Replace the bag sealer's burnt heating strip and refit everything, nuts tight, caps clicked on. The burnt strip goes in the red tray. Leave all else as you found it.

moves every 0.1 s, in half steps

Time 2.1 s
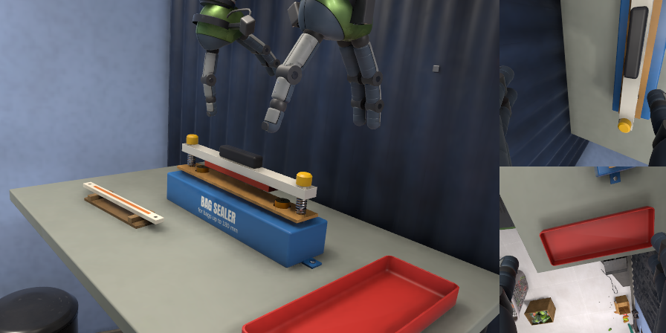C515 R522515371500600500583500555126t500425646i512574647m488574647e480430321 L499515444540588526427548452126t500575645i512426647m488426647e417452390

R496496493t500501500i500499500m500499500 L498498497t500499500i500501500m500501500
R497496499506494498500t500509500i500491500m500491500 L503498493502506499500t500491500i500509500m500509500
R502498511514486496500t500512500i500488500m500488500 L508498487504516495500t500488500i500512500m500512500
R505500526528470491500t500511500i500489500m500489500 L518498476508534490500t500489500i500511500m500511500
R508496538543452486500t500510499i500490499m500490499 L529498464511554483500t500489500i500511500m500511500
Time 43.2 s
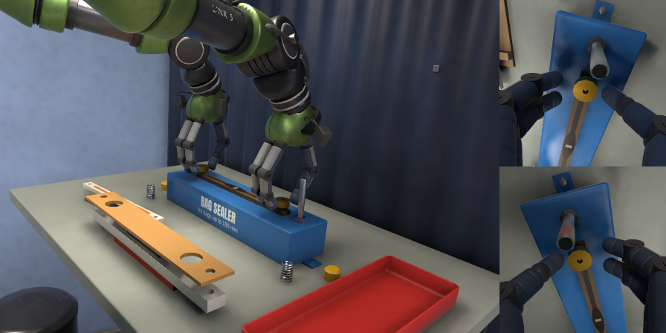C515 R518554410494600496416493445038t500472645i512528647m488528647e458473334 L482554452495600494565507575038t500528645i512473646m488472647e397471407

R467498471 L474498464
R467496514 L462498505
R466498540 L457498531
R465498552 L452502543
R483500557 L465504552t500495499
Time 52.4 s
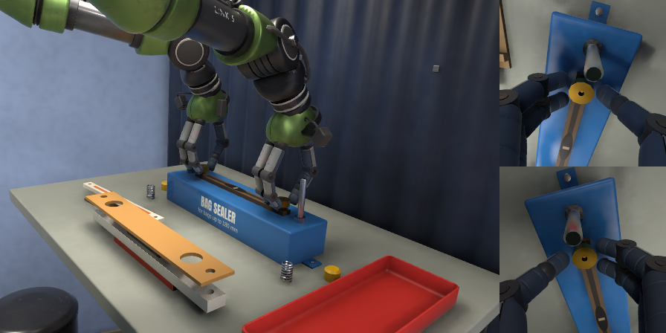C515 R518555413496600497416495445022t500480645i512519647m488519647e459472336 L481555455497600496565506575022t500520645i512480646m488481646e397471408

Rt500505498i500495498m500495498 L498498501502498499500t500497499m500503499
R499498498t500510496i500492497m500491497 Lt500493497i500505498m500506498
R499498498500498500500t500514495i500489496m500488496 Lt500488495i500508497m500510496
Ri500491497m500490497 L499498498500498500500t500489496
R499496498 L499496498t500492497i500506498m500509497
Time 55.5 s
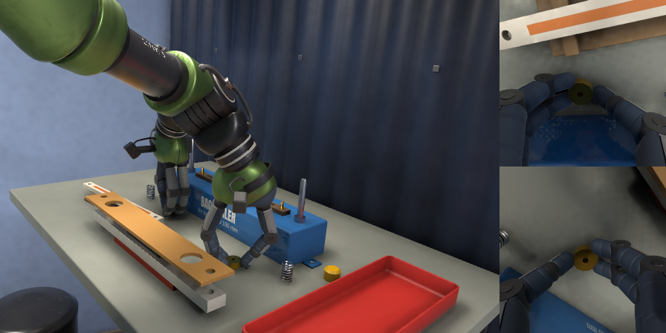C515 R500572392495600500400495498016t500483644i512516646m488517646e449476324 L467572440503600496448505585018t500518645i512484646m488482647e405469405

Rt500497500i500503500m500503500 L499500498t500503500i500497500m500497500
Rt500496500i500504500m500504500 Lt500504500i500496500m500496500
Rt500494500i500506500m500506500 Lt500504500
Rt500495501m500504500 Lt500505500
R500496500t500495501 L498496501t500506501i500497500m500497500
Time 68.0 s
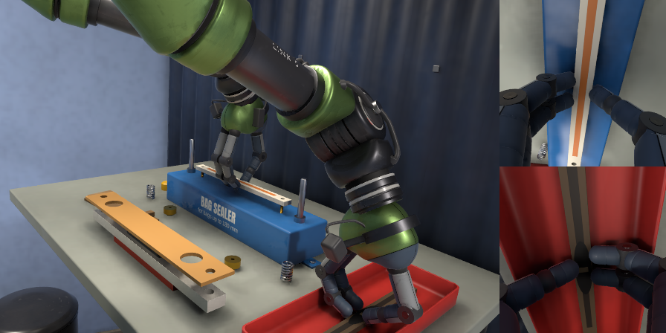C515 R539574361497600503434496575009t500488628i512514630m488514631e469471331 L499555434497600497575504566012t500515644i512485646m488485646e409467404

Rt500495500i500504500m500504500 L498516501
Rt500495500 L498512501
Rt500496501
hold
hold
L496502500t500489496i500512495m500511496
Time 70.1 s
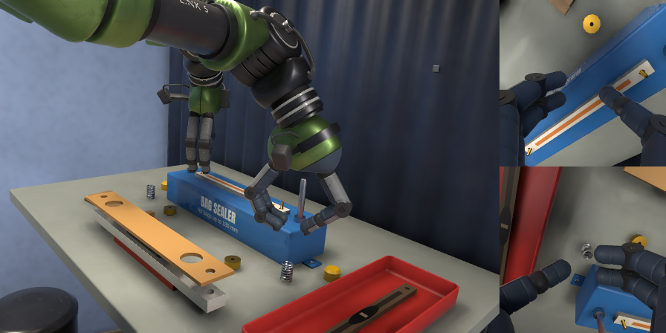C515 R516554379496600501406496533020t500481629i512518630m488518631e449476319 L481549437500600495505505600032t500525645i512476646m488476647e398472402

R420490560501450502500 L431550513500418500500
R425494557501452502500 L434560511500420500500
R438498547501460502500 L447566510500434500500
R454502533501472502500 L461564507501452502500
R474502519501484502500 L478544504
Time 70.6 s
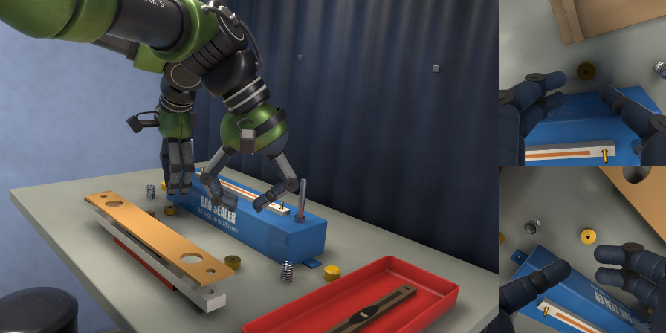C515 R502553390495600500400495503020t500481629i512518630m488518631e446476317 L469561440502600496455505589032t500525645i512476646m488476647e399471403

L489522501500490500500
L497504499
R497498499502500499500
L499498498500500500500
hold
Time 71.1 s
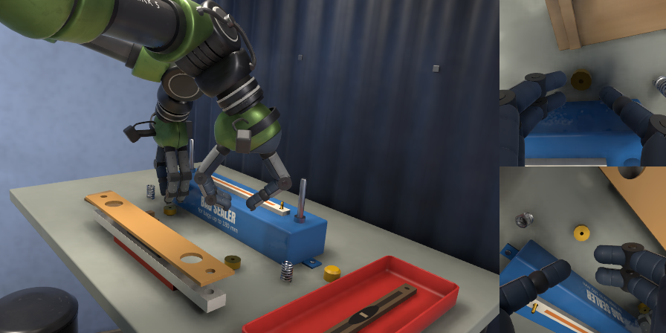C515 R499553392495600500400495498020t500481629i512518630m488518631e446476317 L467565440502600496449505586032t500525645i512476646m488476647e400471404

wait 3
L499498498
hold
hold
R499500498t500497503i500502502m500502502 L499498498
Rt500485512i500514511m500514511
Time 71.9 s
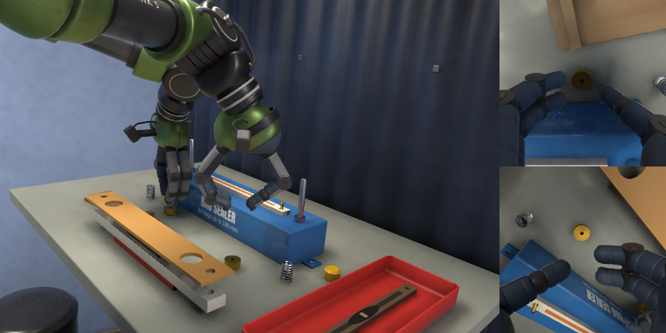C515 R499553392495600500400495498020t500481629i512518631m488518631e446476317 L467565440502600496449505586032t500525645i512476646m488476647e400471404

Rt500465518i500534517m500534517
Rt500454513i500543514m500543514
Rt500461505i500537506m500537506
Rm500521500
Rt500490498i500513498m500513498
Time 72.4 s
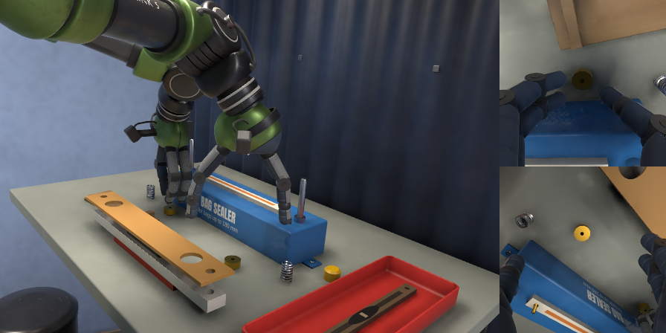C515 R500553392495600500400495498121t500429647i512567648m488567648e446476317 L467565440502600496449505586032t500525645i512476646m488476647e400471404

hold
hold
Rt500508500i500492499m500492499 L497500499
R499500498t500512500i500489500m500489500
Rt500511500i500489500m500490500 L499502498
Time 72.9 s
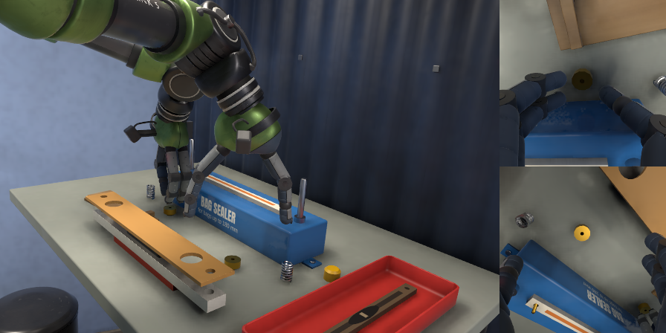C515 R500553392495600500400495498116t500433646i512565647m488565647e446476317 L467565440502600496449505586032t500525645i512476646m488476647e400471404

R499502498t500511499i500489499m500490499 L499502498
Rt500511500i500489500m500490500 L499502498
R497502499t500511500i500489500m500490500
R497502499t500512500i500488500m500489500 L497502499
Rt500511500i500489500m500489500
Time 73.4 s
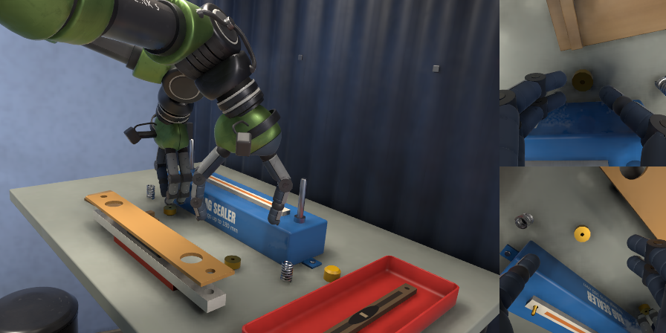C515 R500554392495600500400495498083t500449646i512549647m488551647e446476317 L467566440502600496449505586032t500525645i512476646m488476647e401471404

Rt500512500i500489500m500489500 L497502499
R499504498t500512500i500488500m500489500
R499522498t500512500i500488500m500489500 L499504498
R499540498t500512500i500488500m500488500 L499508498
R497552499t500510500i500489500m500488500 L497514499
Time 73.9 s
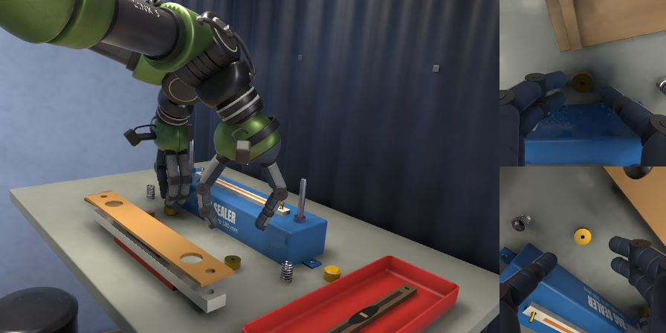C515 R500557392495600500400495498049t500467646i512532647m488534647e446476318 L467567440502600496448505586032t500525645i512476646m488476647e401470404

R497556499t500505500i500494500m500494500 L498516501
R497556499t500504500i500496500m500494500 L498518501
R498554501t500505499i500497499m500496499 L500516500
R497544499t500502500i500499500 L499514498
R499532498t500504500i500496500m500495500 L499510498t500497501i500503501m500505500
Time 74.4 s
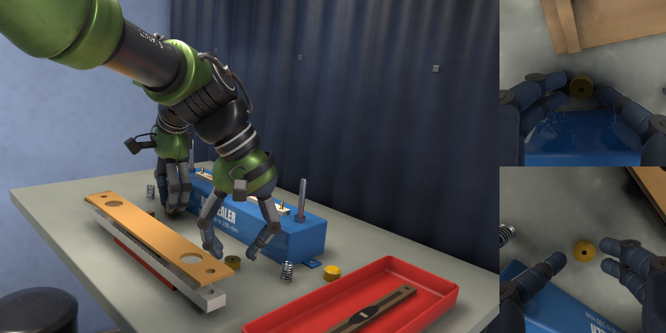C515 R500568392495600500400495498033t500475645i512525646m488525647e448476322 L467570440502600496448505586032t500525645i512476646m488476647e404469405

R499518498500500500500t500510500i500489500m500489500 L497508499t500490501i500511501m500510500
R499510498t500504499i500497499m500498499 L497506499t500496499i500503499m500504499
Rt500502500i500498500m500498500 Lt500497500i500503500m500503500
Rt500501500i500499500m500499500 Lt500497499i500502499m500502499
Rt500508498i500494499m500493499 Lt500491497i500508498m500507498
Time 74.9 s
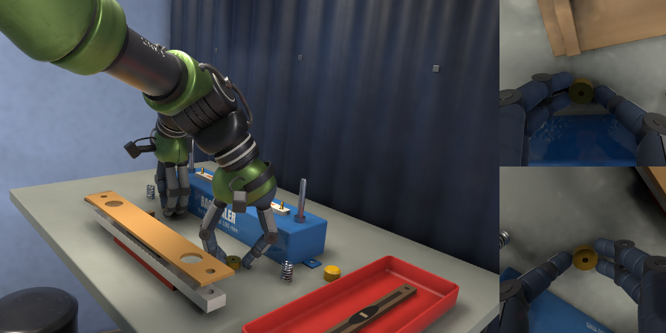C515 R500572392495600500400495498021t500481645i512519646m488519646e449476323 L467572440502600496449505586020t500519645i512482647m488482647e405469405

Rt500503500i500497500m500497500 Lt500485494i500512496m500511496
Rt500501500i500499500m500499500 Lt500484494i500512496m500514496
R497496499t500505498i500496499m500495499 L499494498t500486495m500513496
R497480499t500512495i500491497m500491497 L499476498i500512496
R501460502500498500500t500515494i500489496m500488496 L500452500m500512495
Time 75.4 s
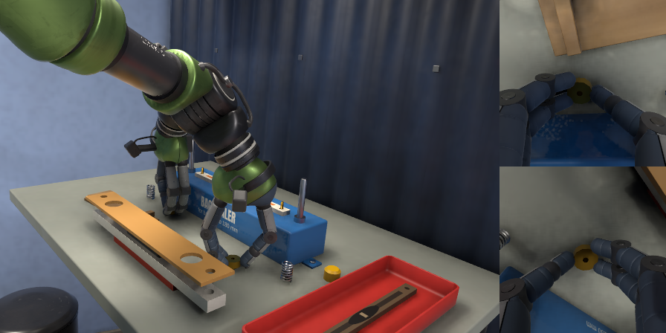C515 R500571392495600500400495498015t500484645i512516646m488517646e449476323 L467571440502600496449505586014t500515644i512485646m488484646e404469405

R507432510500488500500 L505420506500504500500
R518414520500478500500i500488496m500487495 L511396515500510500500
R532412536500460500500t500508497i500492497m500491497 L522382527500516500500
R544424550500448500500t500509497m500490497 L531384538500522500500
R552442559500438500500t500511496i500490497m500489496 L544400550500530500500
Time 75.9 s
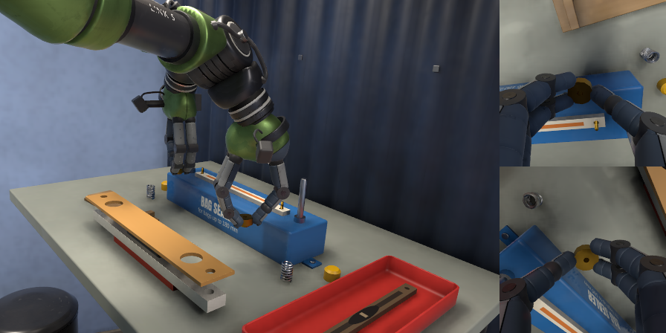C515 R503557396495600499402495482014t500485644i512516646m488517646e449476322 L470552443502600496454505589014t500515644i512485646m488484646e398472404

R556456562500436500500t500513495i500489496m500488496 L551422558500534500500
R555472560501434497500m500488495 L548472555500532500500
R551482558501438497500 L538518544500526500500
R542496547502448499500t500513494 L521550526500516500500
R531504532502462499500 L510554513
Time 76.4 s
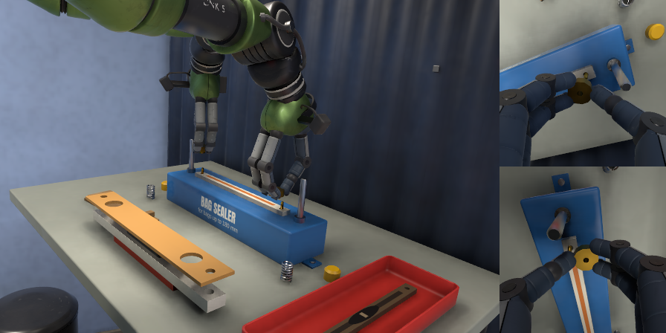C515 R516550410496600497423495436013t500485644i512515646m488516646e456473331 L480545454501600495476505597014t500516644i512485646m488485646e406468409

R517506516 L502538504502504499500
R505502506
hold
hold
hold
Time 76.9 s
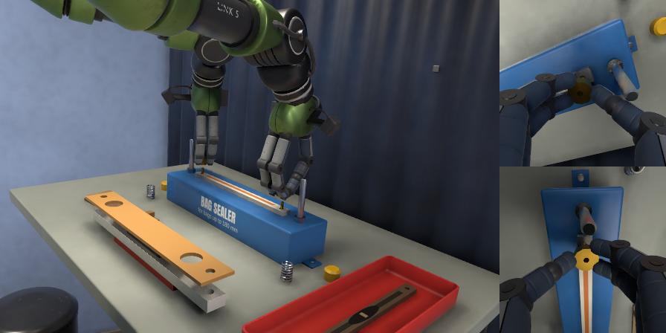C515 R518550413497600497429495430013t500486644i512515646m488516646e459473334 L481550455501600495478505597014t500516644i512485646m488485646e408467410

hold
hold
R499500498500498500500
hold
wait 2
R496500497 L497500499
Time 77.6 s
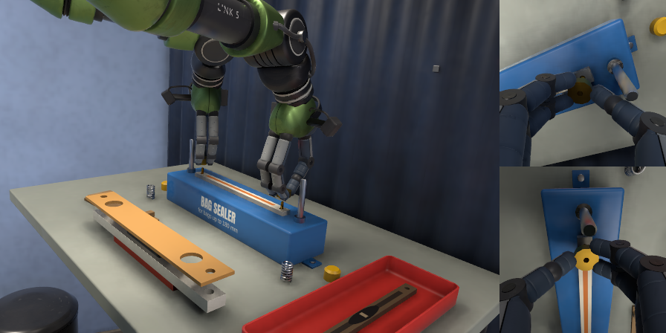C515 R518551413497600497430495429013t500486644i512515646m488516646e459473334 L481550455501600495478505597014t500516644i512485646m488485646e407467410

L497502499
R497504499 L497504499
R499506498 L497506499
R499512498 L497512499
R499514498 L497516499
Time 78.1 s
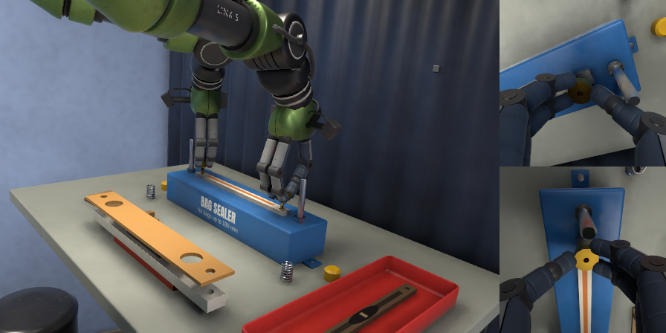C515 R518552412497600497430495429013t500486644i512515646m488516646e459473334 L481552455501600495478505597014t500516644i512485646m488485646e408467410

R497514499 L497516499
R497512499 L497512499
R497508499
hold
L499498498
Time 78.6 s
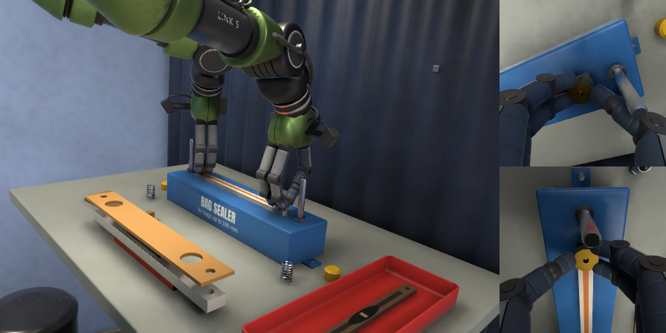C515 R518555413496600497430495429013t500485644i512515646m488516646e459472335 L481555455501600495478505597014t500516645i512485646m488485646e409467410

hold
hold
R498498496500536500500t500515494i500488495m500487495 L499498498499534498500t500485494i500512495m500512495
R500498496498572501500t500516494i500487495m500486495 L499498498497570499500t500484493i500513495m500513495
R499498494498604501500 L499498498499602498500
R497498495499618498500t500516493 L501498497500618500500
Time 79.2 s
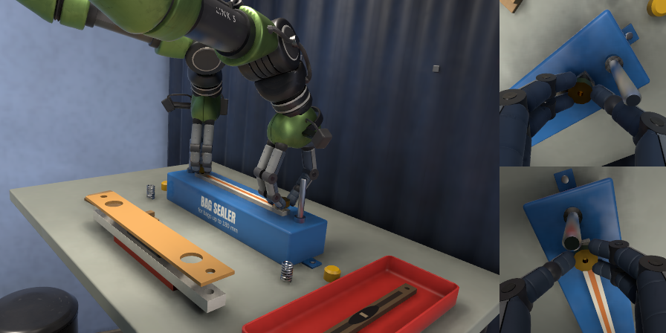C515 R518555412494600497410494456013t500485645i512514645m488515646e460472337 L481555455499600494510506599014t500516645i512485646m488485646e404469409

R499500494499622498500 L500498496502620499500
R500498496499618498500 L500498496501616497500
R500498496499596498500t500510497i500494498m500492498 L501498497501596497500t500491496i500507497m500507497
R498498496499560498500t500501500i500499500m500499500 L499498498501560497500t500499500i500501500m500501500
R499498498499514498500t500498500i500501500m500501500 Lt500501500i500498500m500498500
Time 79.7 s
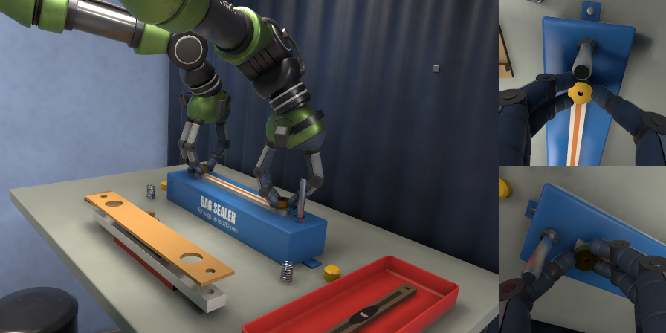C515 R518555412495600502405495531014t500484645i512515646m488516646e463468346 L481555455496600497577506564015t500517645i512485646m488484646e396472408

R499500498500466500500t500497500i500502500m500502500 L499498498499500498500t500502500i500497500m500498500
R500500500500428500500t500500499i500499499m500499499 L499500498500486500500t500500499i500499500m500499500
R500500500500404500500t500499500i500500499m500500499 L499500498500480500500t500501500i500499500m500499500
R495498504500392500500t500493501i500508500m500507500 L494498501500478500500t500508500i500493500m500492500
R487494515501392502500t500488501i500513501m500512500 L482494509498476501500t500513500i500490500m500489500
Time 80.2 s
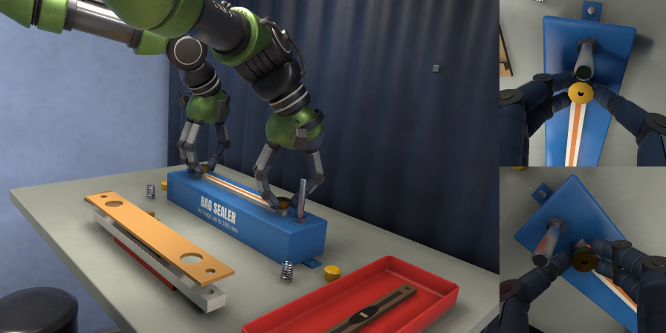C515 R518555412494600499401494492019t500481645i512516646m488518646e460470340 L481555455496600496573505568020t500519645i512483646m488482646e396472408

R472492515501410502500t500488500m500510500 L467494505497480504500t500509500i500491500m500491500
R449494504501446502500t500494500i500506500m500505500 L448494489497486504500
R449496486500476500500t500499500i500502500 L454496473
R476498474 L484498470
R509498463 L518498467
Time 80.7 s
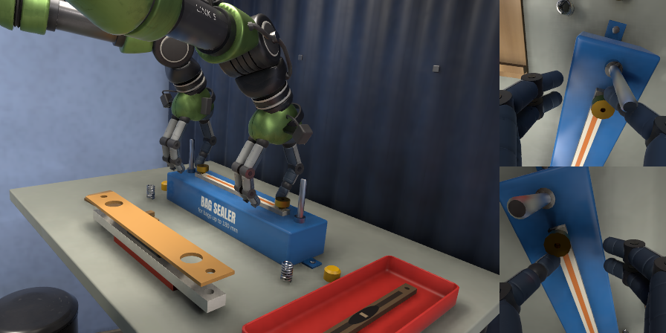C515 R511554413494600496416493446042t500469646i512528646m488528646e456473333 L474554453495600494565507576040t500530645i512473646m488472646e390474405

R524500449 L538498460t500498500i500499500
R533502449t500506499 L551498463
R547504469t500510498 L554500483t500491500
R537502504t500513498 L532498516t500488499
R509498547 L492496548
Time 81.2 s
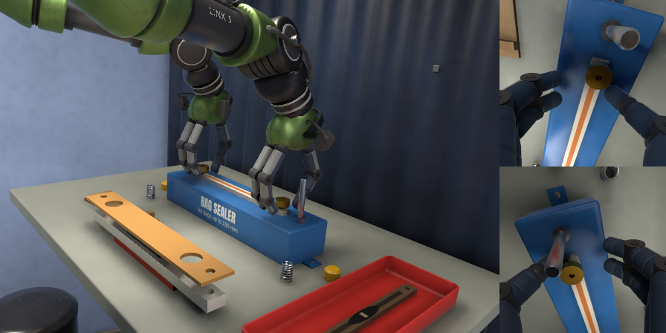C515 R518554407494600496416493446039t500472645i512528646m488528646e458473332 L483554450495600495565508576040t500529646i512472646m488472646e398472407

R470498558t500501500 L454498548t500499500
R438498534t500497501 L433502516t500502500
R442498499 L446500484
R476498472 L485498467
R511496457 L520496462
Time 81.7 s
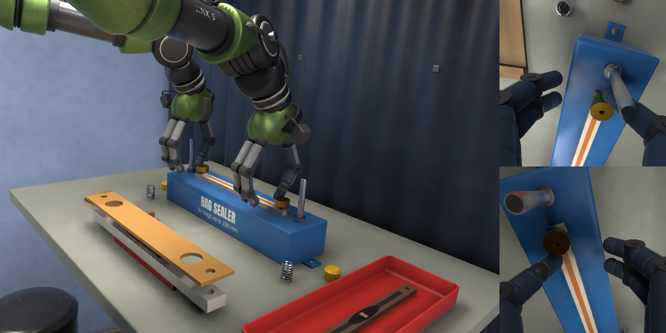C515 R510554413495600496416493446041t500470646i512528646m488528646e456473333 L473554453495600494565508576040t500529645i512472646m488472646e390474405

R526500448 L540498459
R538502449t500503499 L552498465
R549504468t500509498 L562498482
R541502503t500513498 L537498513t500489499
R511498546 L495496546
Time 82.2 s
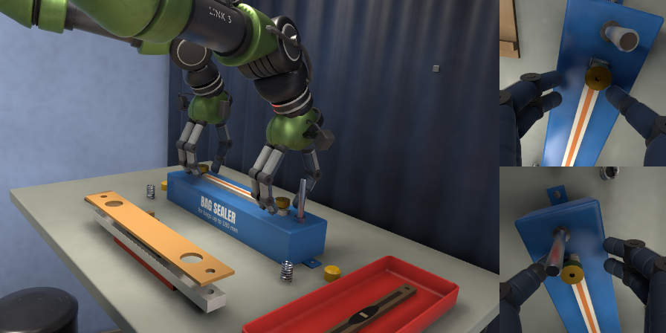C515 R518554407494600496416493446040t500471645i512528646m488528646e458473332 L483554450495600495565508576041t500530645i512472646m488472646e398471407

R469498557t500501500 L454498548t500498500
R437498535 L430500516t500501500
R440498500t500498500 L444500485
R474498473t500498500 L483498468
R511498457 L520496464
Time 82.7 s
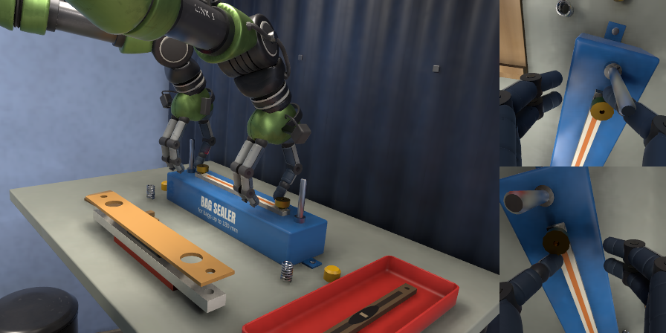C515 R510554413495600496416493446040t500471645i512528646m488528646e456473333 L473554453495600494565508576040t500529645i512472646m488472646e390474405

R529500449 L540498459
R540502448t500502500 L552498465
R549504468t500508499 L559500484t500494499
R539502504t500512499 L534498515t500489499
R509496547 L494496547
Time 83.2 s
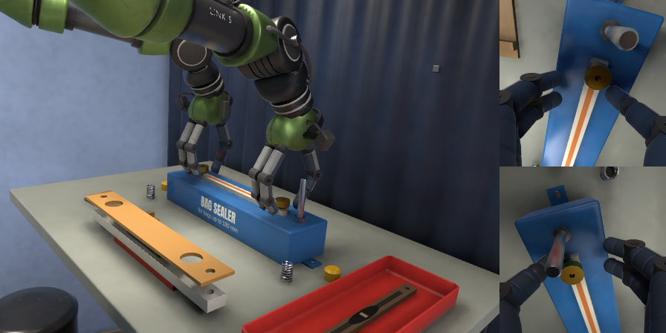C515 R518554407494600496416493446041t500471645i512528646m488528646e458473332 L483554450495600495565508576041t500530645i512472646m488472646e398471407

R469496557t500501500 L454498548t500499500
R438498534 L432500515
R442498499t500498500 L443500483
R474498473 L483498468
R509498458 L520496464
